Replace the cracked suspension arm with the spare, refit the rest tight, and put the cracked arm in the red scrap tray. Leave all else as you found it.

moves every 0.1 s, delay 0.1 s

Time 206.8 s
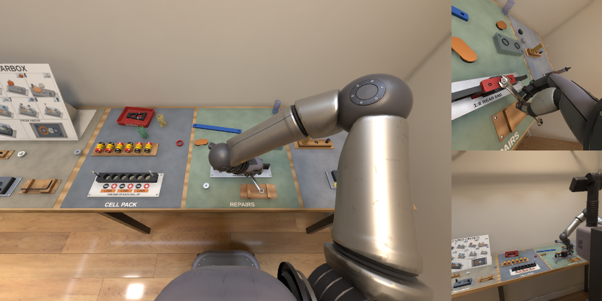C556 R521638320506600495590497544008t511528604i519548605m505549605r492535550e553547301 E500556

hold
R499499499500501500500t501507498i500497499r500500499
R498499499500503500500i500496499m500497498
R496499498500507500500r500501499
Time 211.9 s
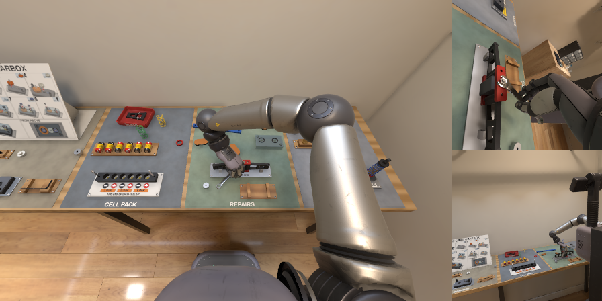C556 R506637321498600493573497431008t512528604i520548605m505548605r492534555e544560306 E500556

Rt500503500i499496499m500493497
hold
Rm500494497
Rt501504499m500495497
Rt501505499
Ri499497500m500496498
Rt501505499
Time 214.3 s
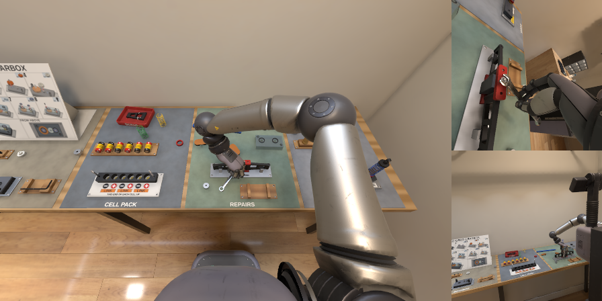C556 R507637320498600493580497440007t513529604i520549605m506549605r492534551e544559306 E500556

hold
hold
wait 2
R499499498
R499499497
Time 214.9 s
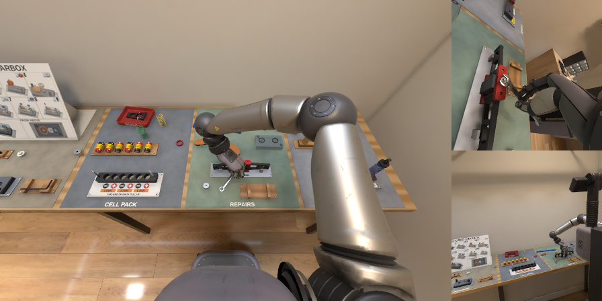C556 R507637320498600493580497441007t513529604i520549605m506549605r492535550e544558306 E500556

R498499495
R497499494
R497499492
R496498491
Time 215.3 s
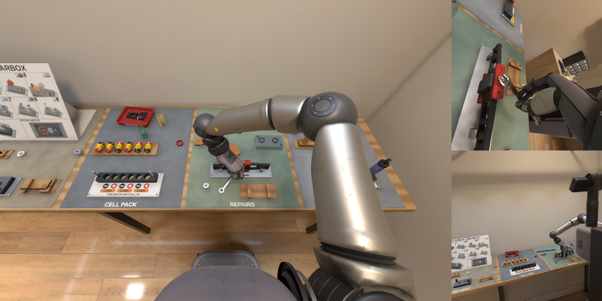C556 R507637318498600493580497441007t513529604i520549605m506549605r492535550e544558306 E500556

R497496491500501500500
R499494491500502501500
R504493491500508501500
R511493492500515501500
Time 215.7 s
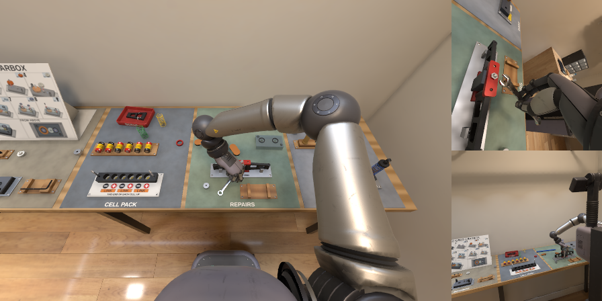C556 R506636316498600493580498439007t513529604i520549605m506549605r492535550e545557306 E500556

R518494493500523502500
R524496493500528503500
R528497493500532503500
R529498493499533503500
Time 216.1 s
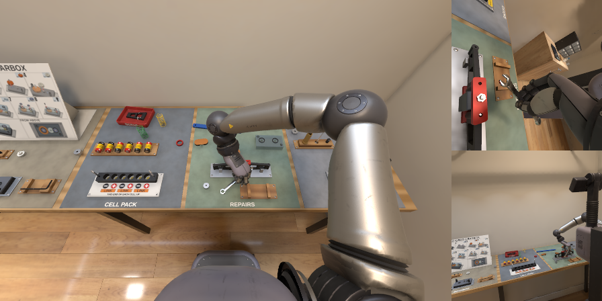C556 R512634313494600495561500421007t513529604i520549605m506549605r492535550e553556304 E500556

R529499494499534503500
R529499494500533502500
R531501492500532502500
R531505491500529502500
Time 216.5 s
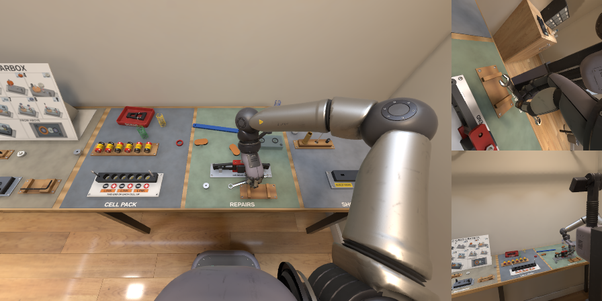C556 R522634312489599498527501404007t513529604i520549605m506549605r492535550e568555299 E500556

R527512492500523502500
R521520494500516501500
R512526496500509500500
R506528498500505500500
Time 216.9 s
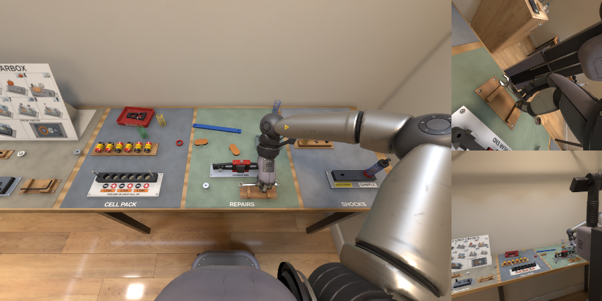C556 R531639310486599501501501400007t513529604i520549605m506549605r492535550e580557292 E500556

R501522499
R500514499
R499507499
hold
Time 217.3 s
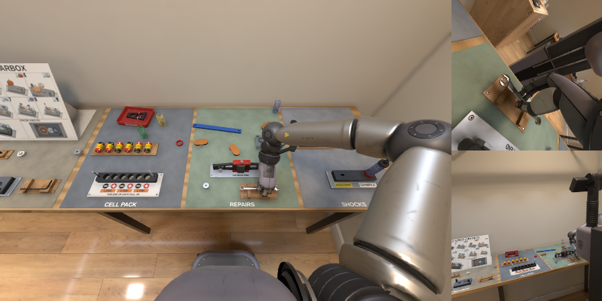C556 R532646309486599501498501400007t513529604i520549605m506549605r492535550e581561293 E500556

hold
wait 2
Rt500506499m499496499
R499500500
R499502500499501501500
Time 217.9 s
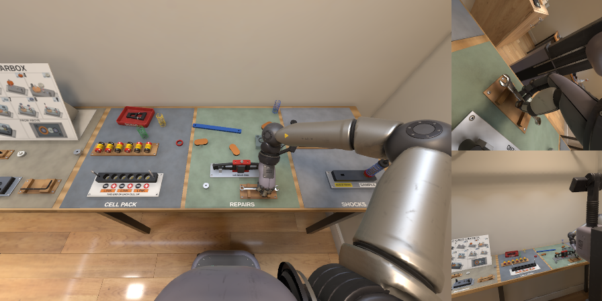C556 R532647309486599502498501400007t513529604i520549605m506549605r492535550e581562293 E500556

R499505500
R499507500499502501500
R499508500499501501500
R499507500499501501500
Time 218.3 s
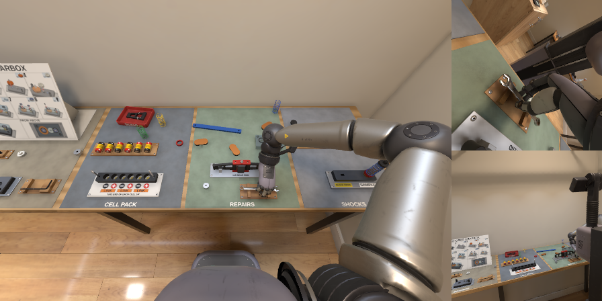C556 R532648309485599501497500400008t513529605i520549605m505548605r492535550e581563293 E500556

R499505500
hold
R499501499
hold
